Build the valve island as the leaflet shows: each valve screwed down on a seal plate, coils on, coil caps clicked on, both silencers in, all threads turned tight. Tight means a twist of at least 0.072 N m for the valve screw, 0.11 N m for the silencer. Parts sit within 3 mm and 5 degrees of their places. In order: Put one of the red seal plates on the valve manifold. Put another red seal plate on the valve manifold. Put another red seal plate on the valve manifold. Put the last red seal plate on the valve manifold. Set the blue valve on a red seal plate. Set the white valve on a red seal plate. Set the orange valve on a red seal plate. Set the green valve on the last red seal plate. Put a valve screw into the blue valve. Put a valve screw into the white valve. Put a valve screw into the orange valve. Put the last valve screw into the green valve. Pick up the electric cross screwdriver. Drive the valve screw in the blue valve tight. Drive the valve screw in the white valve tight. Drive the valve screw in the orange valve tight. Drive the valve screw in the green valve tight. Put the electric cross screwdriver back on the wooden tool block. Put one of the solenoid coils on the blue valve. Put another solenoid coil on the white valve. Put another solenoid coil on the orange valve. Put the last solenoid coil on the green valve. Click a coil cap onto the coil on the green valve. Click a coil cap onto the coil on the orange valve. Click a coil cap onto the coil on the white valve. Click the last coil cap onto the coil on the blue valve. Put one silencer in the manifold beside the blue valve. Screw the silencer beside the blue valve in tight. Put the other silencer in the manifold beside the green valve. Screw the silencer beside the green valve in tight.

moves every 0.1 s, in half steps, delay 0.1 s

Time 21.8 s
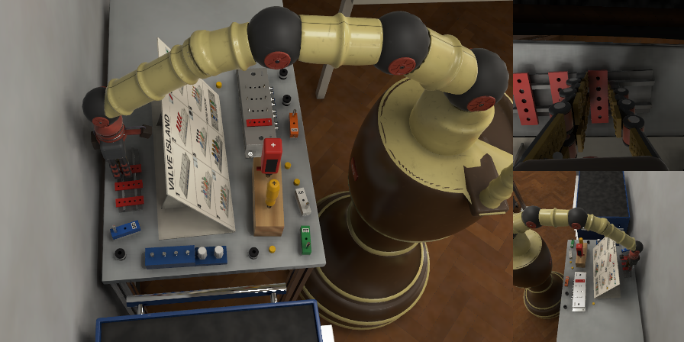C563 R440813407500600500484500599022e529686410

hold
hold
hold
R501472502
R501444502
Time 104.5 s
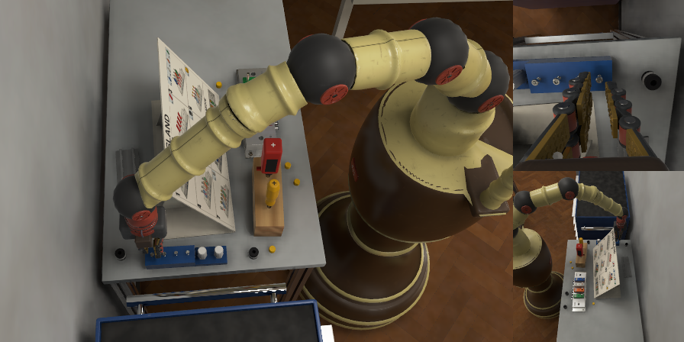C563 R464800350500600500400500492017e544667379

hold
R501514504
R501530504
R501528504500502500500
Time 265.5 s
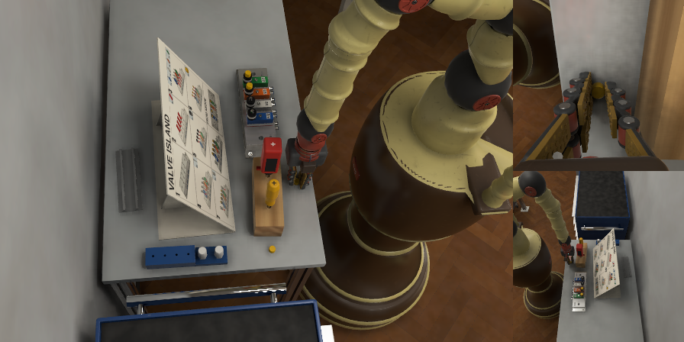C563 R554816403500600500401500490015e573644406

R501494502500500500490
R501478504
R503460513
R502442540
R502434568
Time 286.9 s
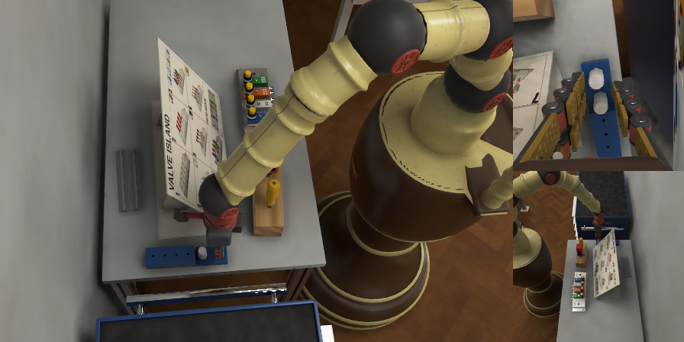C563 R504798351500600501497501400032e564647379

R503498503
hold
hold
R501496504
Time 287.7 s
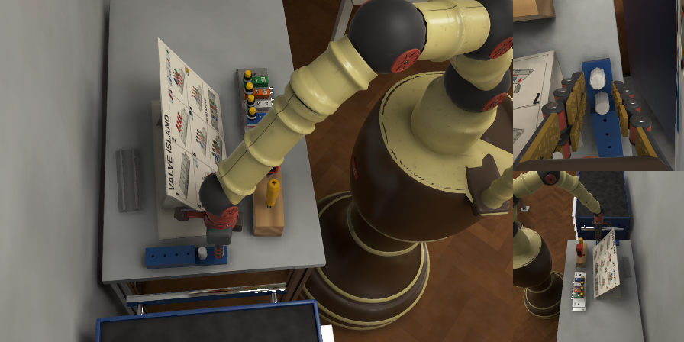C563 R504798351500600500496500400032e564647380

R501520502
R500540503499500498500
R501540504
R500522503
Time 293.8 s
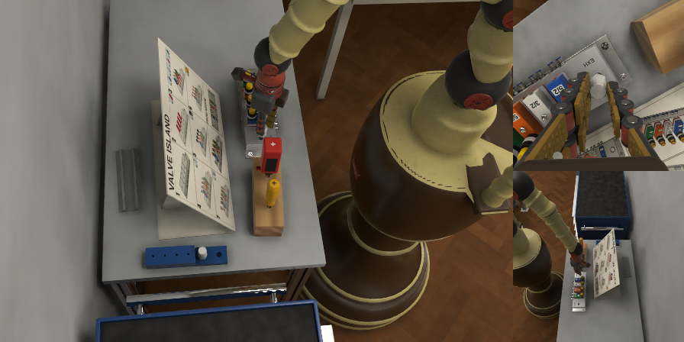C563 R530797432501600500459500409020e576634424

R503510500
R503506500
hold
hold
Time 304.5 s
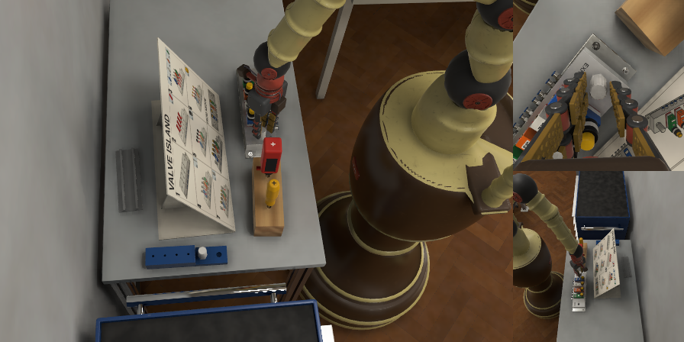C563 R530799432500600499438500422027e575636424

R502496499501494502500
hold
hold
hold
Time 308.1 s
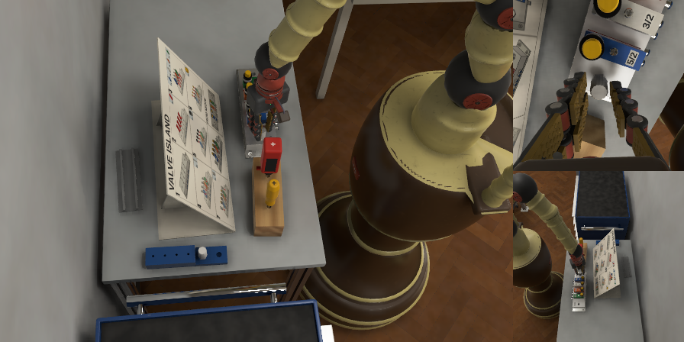C563 R530799432499600500579501561027e575635424

R503496500501392502500
R503496500500392500500
R501496502500390500500
R501498502500390500500
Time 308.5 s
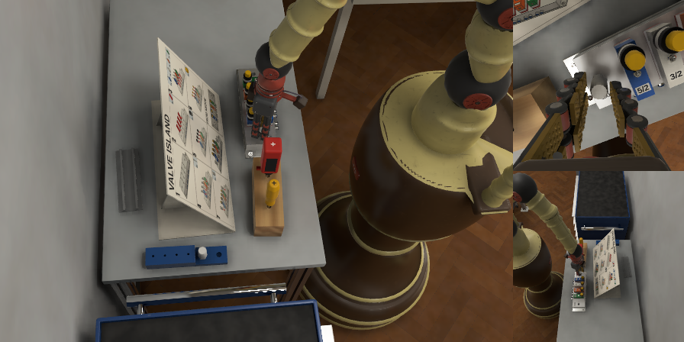C563 R530799432499600499521501598027e575635424

R502498499501392502500
R502498499501392502500
R503496500501392502500
R503496500500392500500
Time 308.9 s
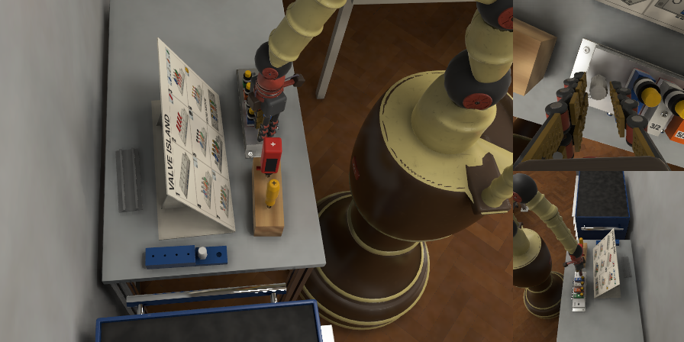C563 R530799432499600499444500583027e575636424

R503496500502390499500
R500498500501390502500
R502498499501392502500
R503498500500392500500
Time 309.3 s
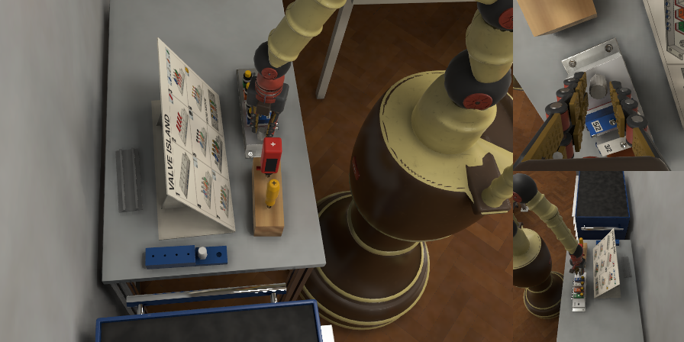C563 R530799432500600499401500516027e575636424

R503496500500390500500
R501496502500392500500
R503496500501398502489
R503498500501434502500
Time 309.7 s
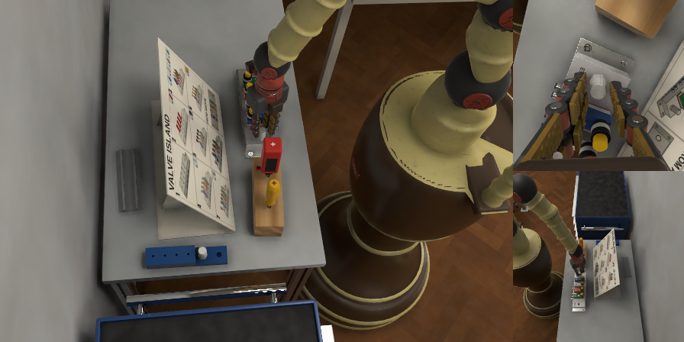C563 R530799432500600499426500433027e575636424

R503498500500474500500
hold
hold
hold
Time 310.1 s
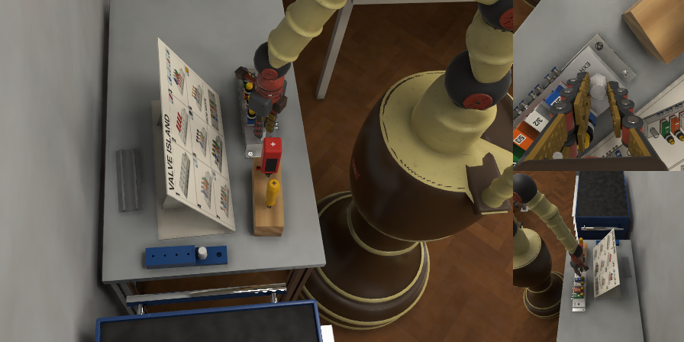C563 R530799432500600500441500419020e575636424

hold
R501496502500500500495
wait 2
R501496502500546500500
R501496502500590500500
R501496502500608500500
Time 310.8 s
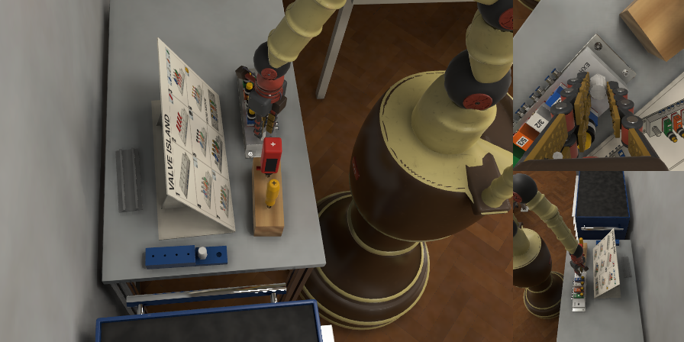C563 R530799432501600499432500427020e575636424

R503496500500608500500
R503496500500608500500
R503496500500610500500
R503496500500610500500
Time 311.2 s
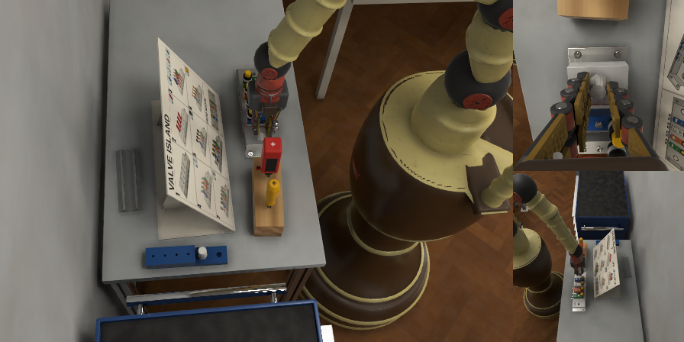C563 R530799432500600499400500498020e575636424

R503496500500610500500
R503496500498610501500
R502496499498608501500
R502496499499608498500
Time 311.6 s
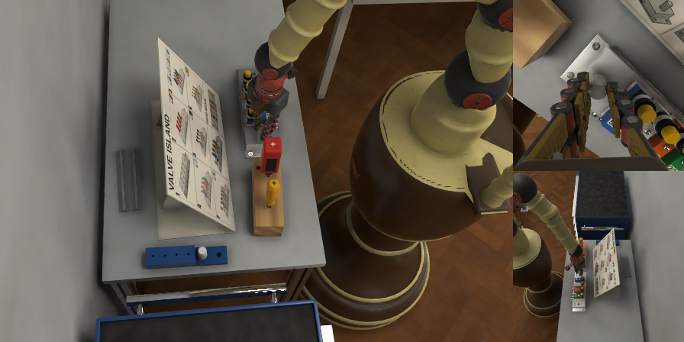C563 R530799432499600500430500572020e575636424

R502496499499610498500
R502496499498610501500
R502496499498610501500
R502496499498610501500
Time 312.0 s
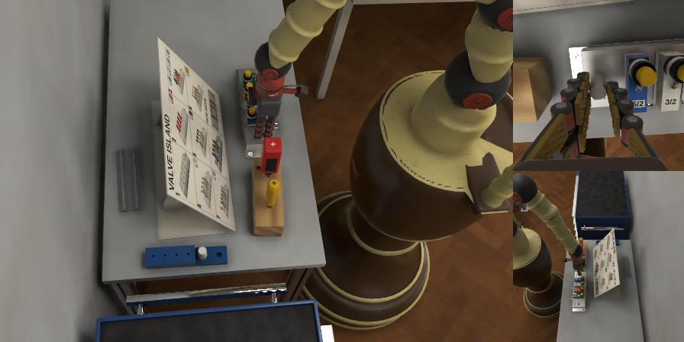C563 R530799432499600500513500599020e575636424

R502496499498610501500
R502496499498608501500
R502496499498602501510
R502496499498566501507
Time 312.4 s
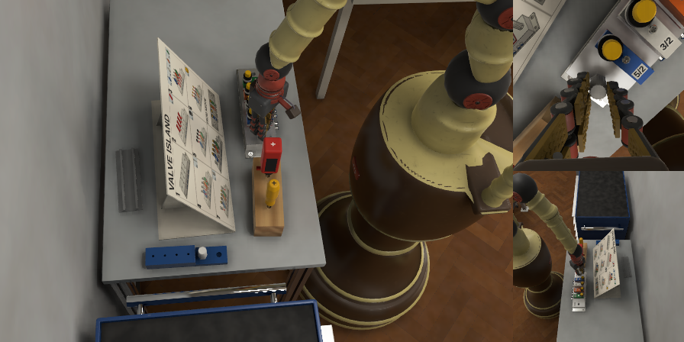C563 R530800432499600500581500559020e575636424

R500496500498526501500
hold
R502496499
R502496499500500500500
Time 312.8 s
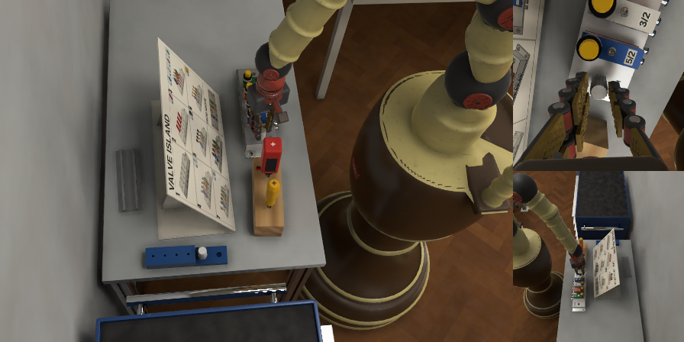C563 R530799432499600500591501542027e575635424

hold
hold
R503498500
hold
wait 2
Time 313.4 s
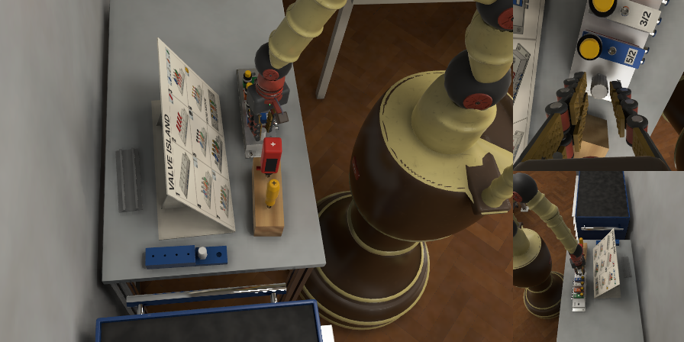C563 R530799432499600500591501542027e575635424

R503496500500456500500
R503496500500410500500
R503498500500390500500
R503498500500390500500
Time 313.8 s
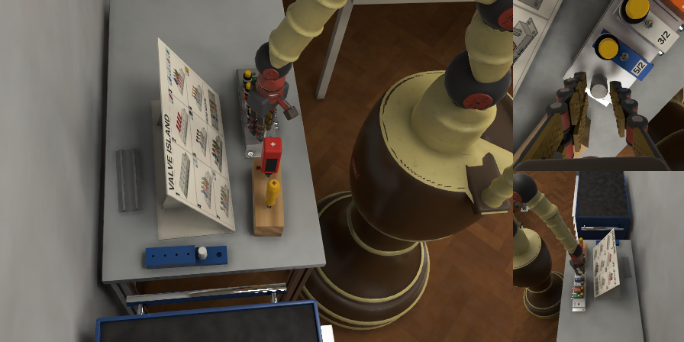C563 R530799432499600500566501575027e575635424

R501498502500390500500
R500496500501390502500
R502496499501390502500
R503496500500390500500
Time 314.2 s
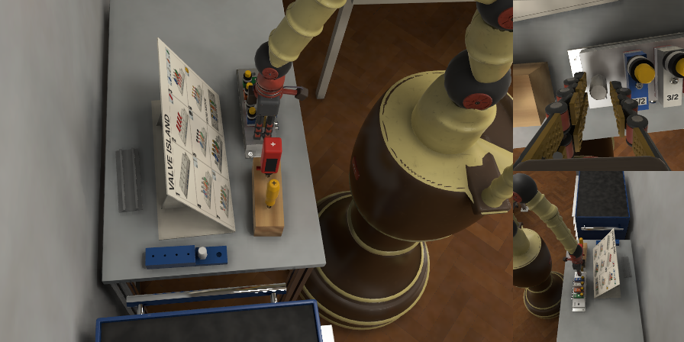C563 R530799432499600499491500600027e575636424

R503498500500390500500
R503498500501390502500
R502498499501390502500
R502496499500392500500
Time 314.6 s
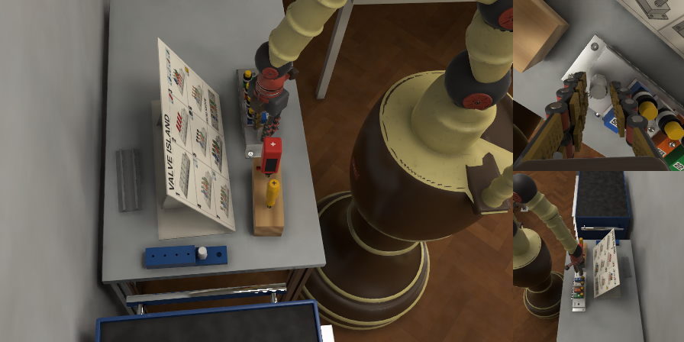C563 R530799432499600499415500553027e575636424

R501496502500392500500
R501498502501390502500
R503498500501390502500
R502496499501390502500
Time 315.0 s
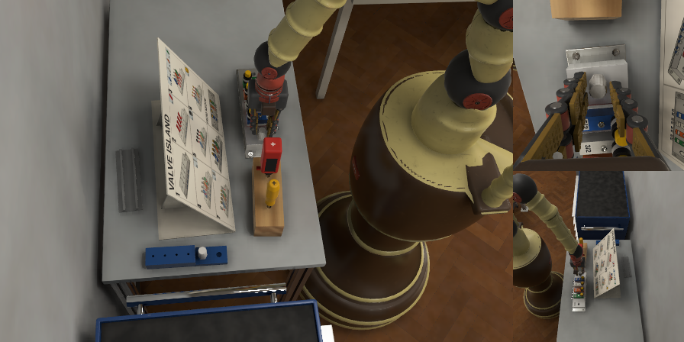C563 R530799432500600499403500475027e575636424

R502496499500390500500
R503498500502398499489
R503498500500434500500
R501496502500474500500
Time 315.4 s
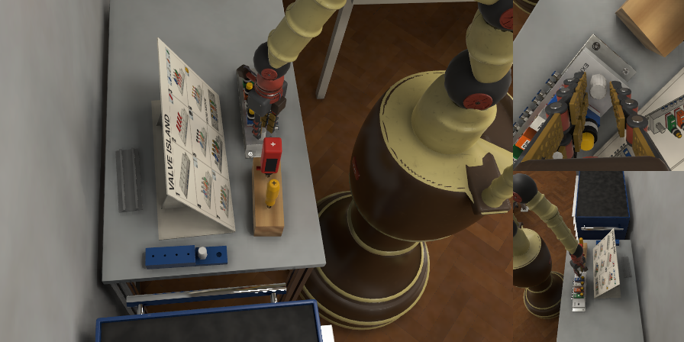C563 R530799432501600500441500419027e575636424

R501496502
hold
hold
hold
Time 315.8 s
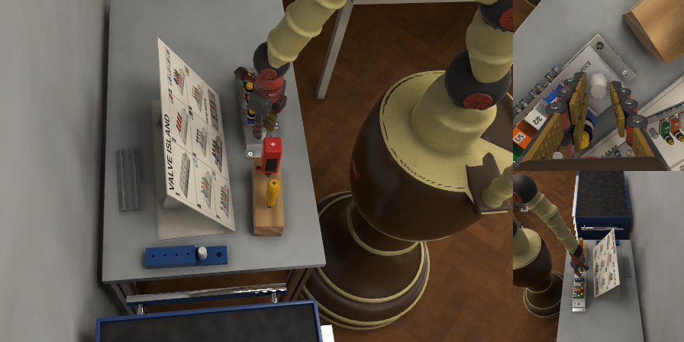C563 R530799432501600500442500418027e575636424

hold
hold
hold
R503498500500544500500
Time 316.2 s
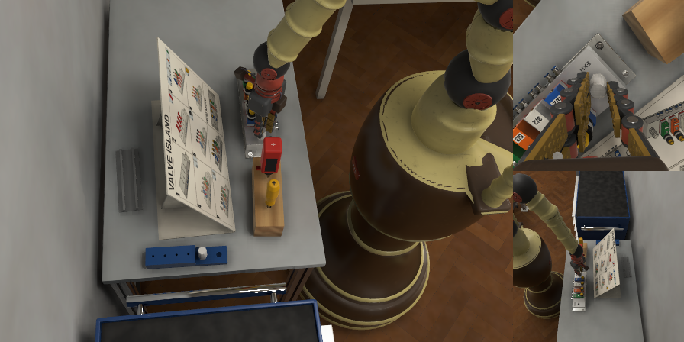C563 R530799432501600500442500418020e575636424

R503498500500590500495
R503498500500608500500
R502496499500608500500
R502496499500610500500
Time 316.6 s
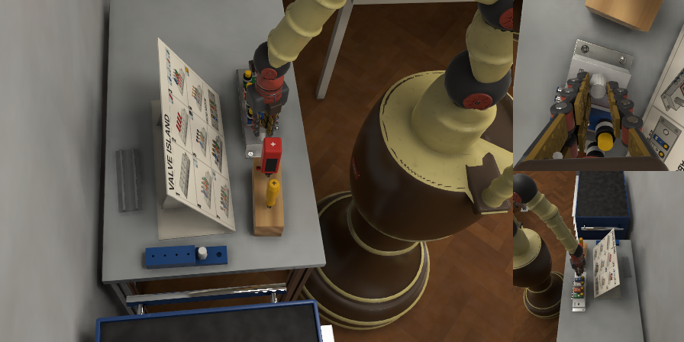C563 R530799432500600500406500467020e575636424

R502496499498610501500
R502496499498610501500
R502496499500608500500
R502496499500608500500
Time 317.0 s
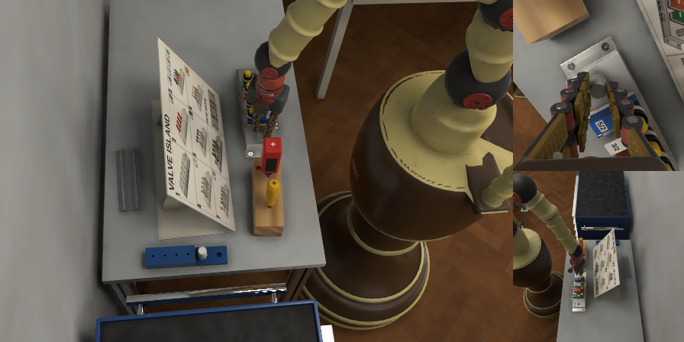C563 R530799432500600500416500554020e575636424

R502496499498610501500
R502496499498610501500
R502496499498610501500
R502496499498610501500
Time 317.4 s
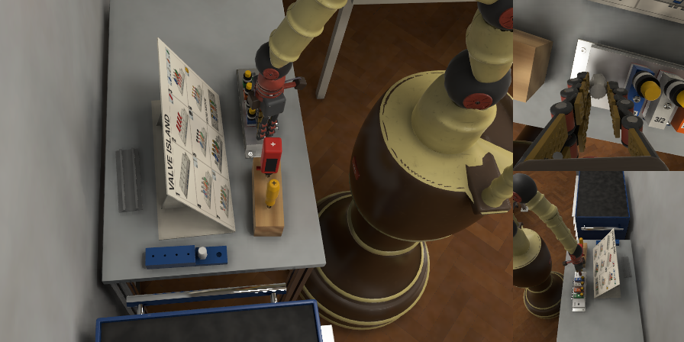C563 R530799432499600500482500598020e575636424

R500496500497610500500
R500496500497610500500
R500496500498610501500
R500496500501608502500
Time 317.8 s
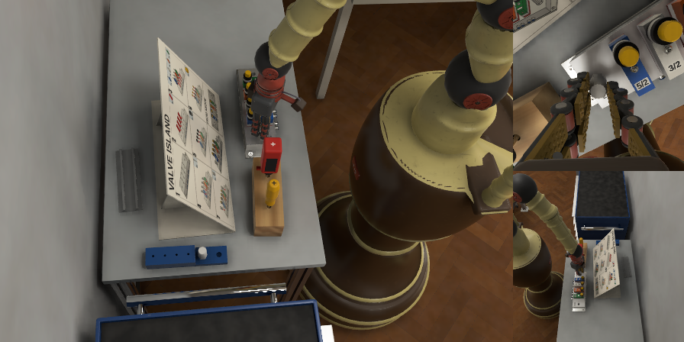C563 R530799432500600500559500581020e575636424

R500496500500602500510
R500496500498566501507
R500496500498526501500
hold
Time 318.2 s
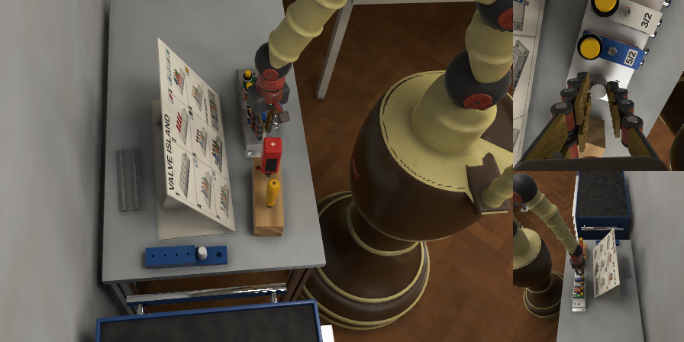C563 R530799432500600500590500543024e575636424

hold
hold
hold
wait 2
R503496500501456502500
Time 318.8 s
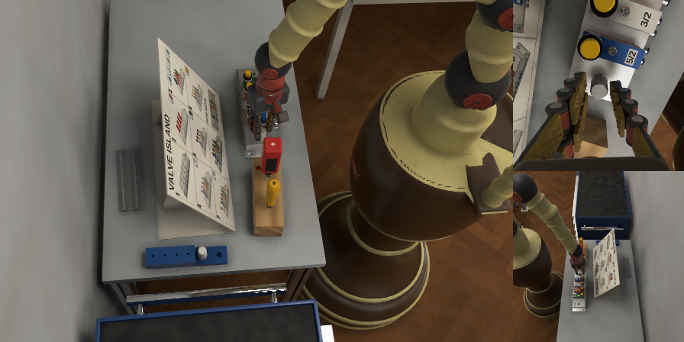C563 R530799432499600500590501543027e575636424

R503496500501410502500
R502498499500392500500
R502498499500392500500
R501498502500392500500
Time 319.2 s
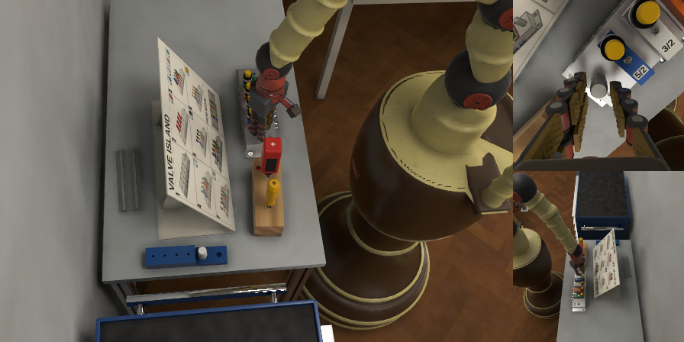C563 R530799432499600500549501587027e575636424

R501496502501390502500
R503496500501390502500
R503496500500392500500
R502498499502392499500
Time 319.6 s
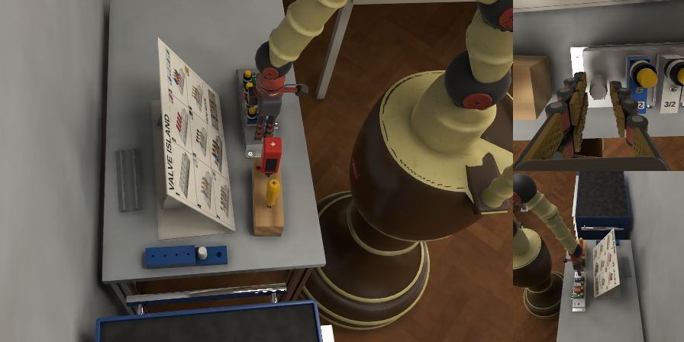C563 R530799432499600499480501598027e575636424

R500498500501390502500
R502498499501390502500
R503496500500392500500
R503496500500392500500
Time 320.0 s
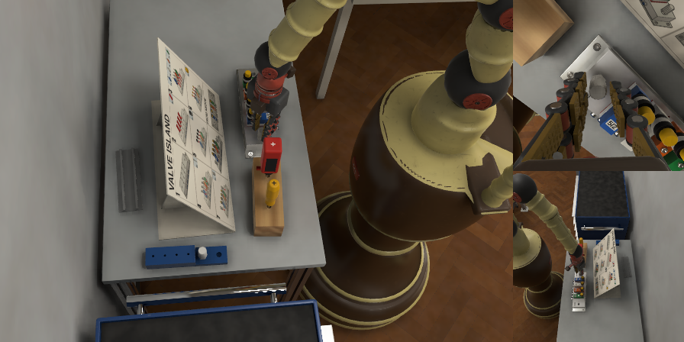C563 R530799432500600499410500544027e575636424

R501498502501392502500
R503498500501392502500
R503496500500390500500
R503496500500390500500
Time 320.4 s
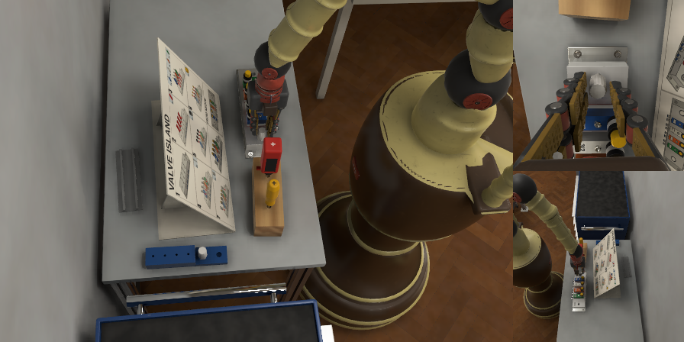C563 R530799432500600499403500476027e575636424

R502498499501398502489
R502498499501436502500
R503498500500474500500
hold
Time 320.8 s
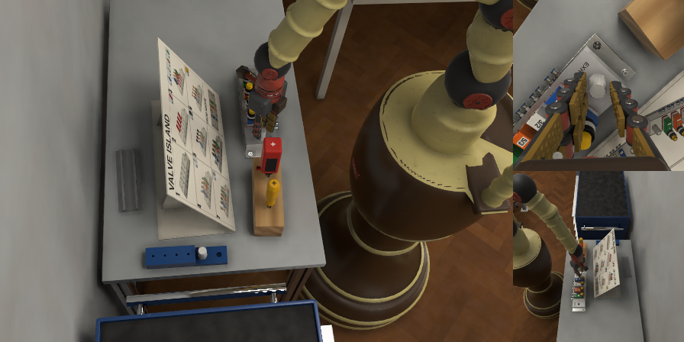C563 R530799432500600500441500419025e576636424

hold
hold
hold
R501496502500500500495
hold
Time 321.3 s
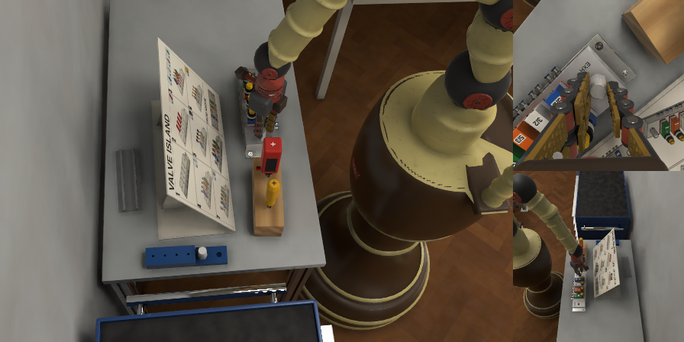C563 R530799432500600500442500419020e576636424

hold
R501496502500546500500
R500496500500590500500
R500496500500608500500
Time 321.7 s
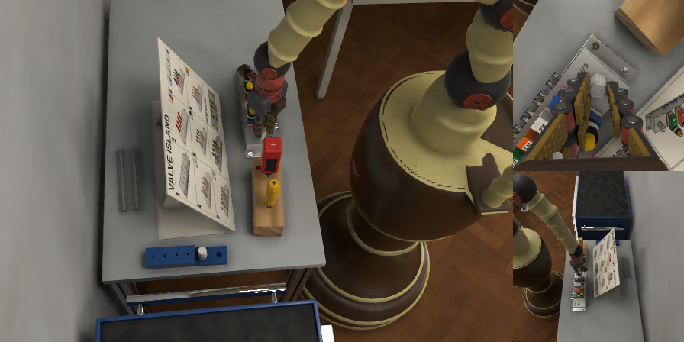C563 R530799432500600499419500442020e575636424

R503496500500608500500
R503496500500610500500
R503496500500610500500
R503496500500610500500
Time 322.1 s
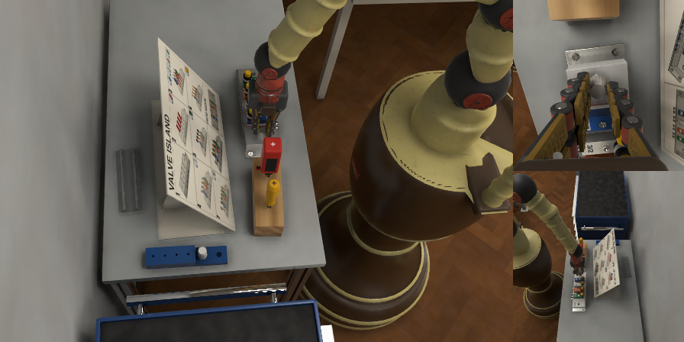C563 R530799432500600500402500518020e575636424

R503496500498610501500
R502496499498610501500
R502496499497610500500
R502496499499608498500
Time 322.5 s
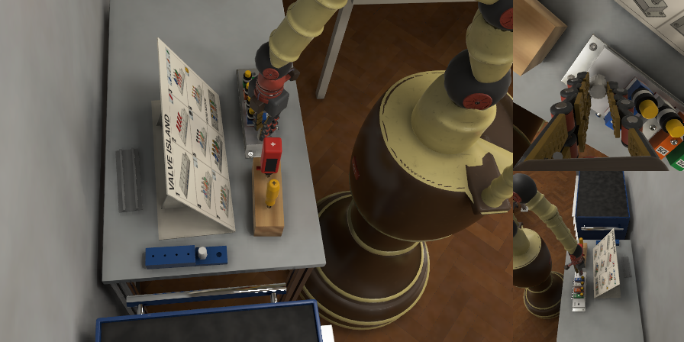C563 R530799432499600500446500584020e575636424

R502496499499608498500
R502496499500610500500
R502496499498610501500
R502496499498610501500
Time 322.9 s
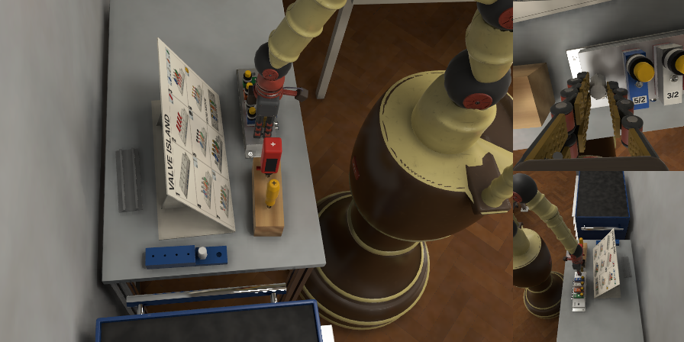C563 R530799432500600500523500597020e575636424

R502496499498610501500
R502496499498610501500
R502496499498602501510
R502496499498566501507
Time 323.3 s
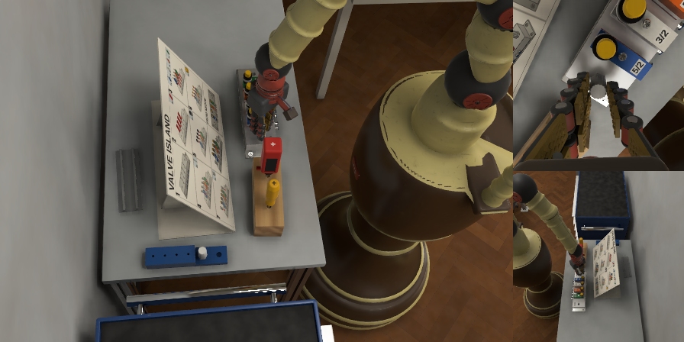C563 R530800432500600500586500552020e575636424

R500496500498526501500
R500496500500506500500
hold
hold
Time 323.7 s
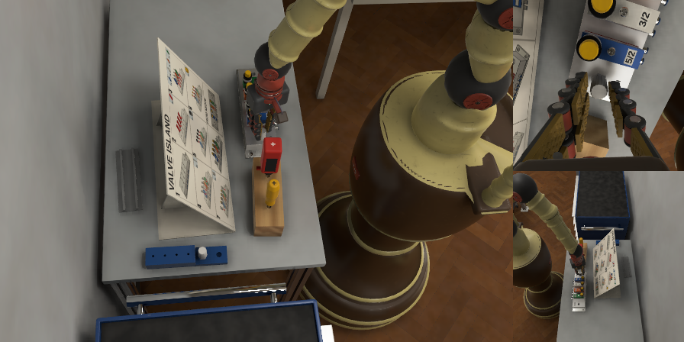C563 R530799432500600500591500541027e575636424

hold
hold
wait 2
R502496499500454500500
R502496499500410500500
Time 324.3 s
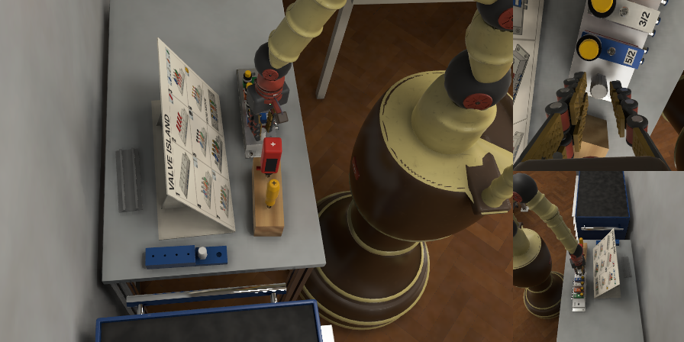C563 R530799432500600500591500541027e575636424

R503496500500392500500
R503498500500390500500
R503498500500388500500
R503498500500388500500
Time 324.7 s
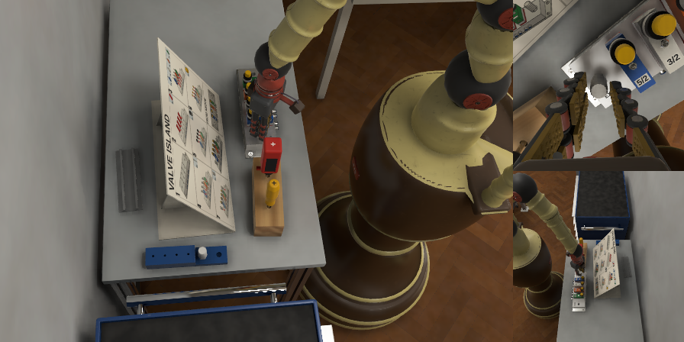C563 R530799432500600500531500595027e575636424

R501496502500390500500
R500496500501390502500
R502498499501390502500
R503498500500390500500
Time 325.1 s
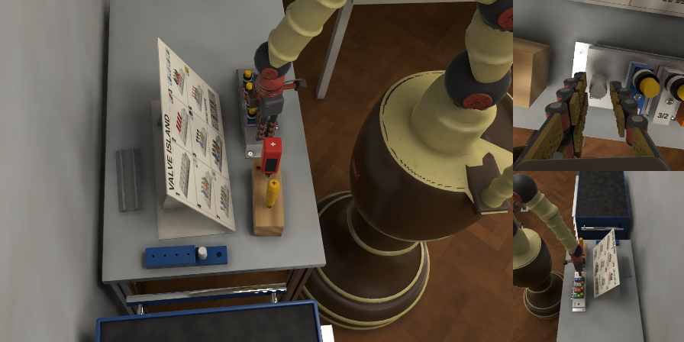C563 R530799432500600500461500592027e575636424

R503496500500390500500
R501496502500390500500
R503498500500390500500
R502498499500390500500
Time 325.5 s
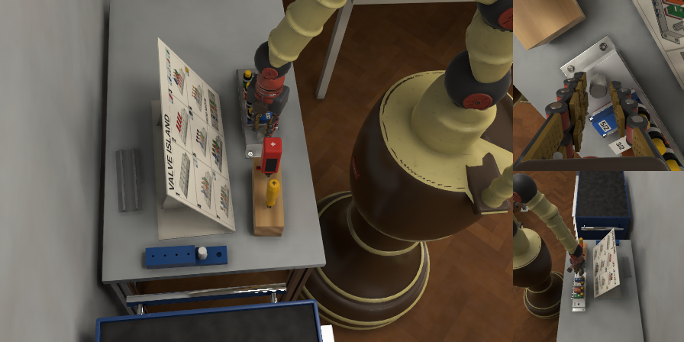C563 R530799432500600499406500534027e575636424

R502498499501390502500
R503496500501388502500
R503496500500388500500
R501496502500398500485
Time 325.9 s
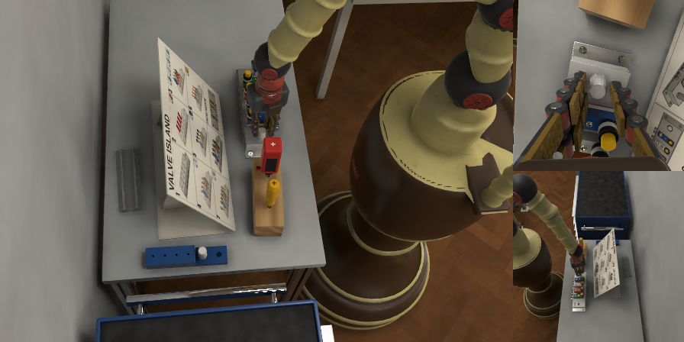C563 R530799432500600500411500455027e575636424

R501498502500434500500
R503498500500474500500
hold
hold
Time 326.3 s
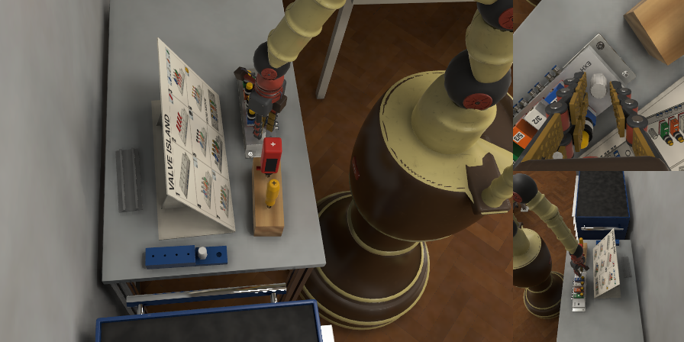C563 R530799432501600500444500417024e575636424

hold
hold
hold
R503496500500500500490
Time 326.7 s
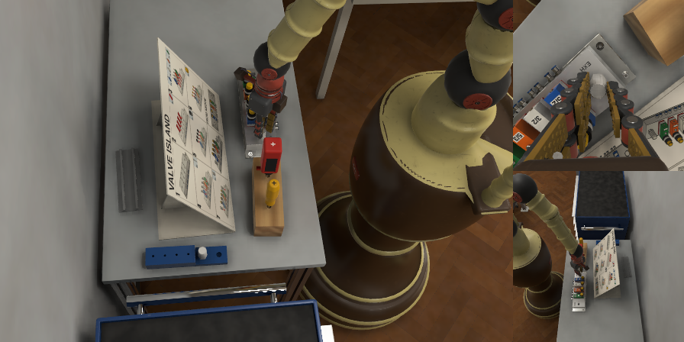C563 R530799432500600500444500417020e575636424

R503496500500506500500
R503496500500544500500
R503496500500586500500
R503496500500608500500
